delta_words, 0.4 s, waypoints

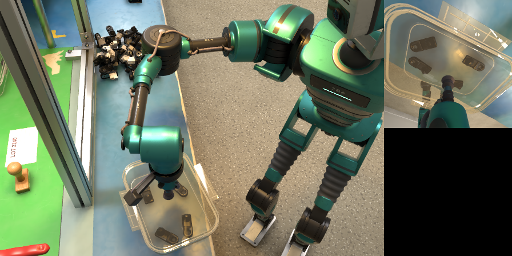R -43 695 408, 0 100 0, -88 0 48, 0. Camera 744, 1 75 66, 100 -1 0

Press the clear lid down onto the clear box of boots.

R up 6 tipnear 1 tipleft 1 open 40
